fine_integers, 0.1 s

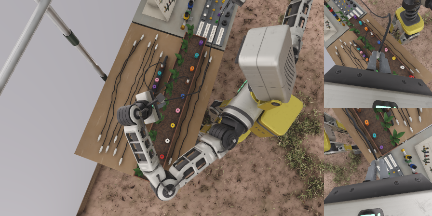R 390 -262 359, 6 28 -96, 100 1 6, 10. L 330 273 398, -12 -61 -78, -83 50 -26, 10. Base. Camera 216 408 1135, 13 -15 -98, -77 -64 0
39018,-26236,35934,-20746,-21192,-3612,1034,33004,27304,39756,11948,-23480,7230,1027,0,0,0

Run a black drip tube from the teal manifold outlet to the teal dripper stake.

39023,-26076,36020,-20758,-21213,-3612,0,32757,27494,39744,11954,-23485,7281,49,-165,3,28
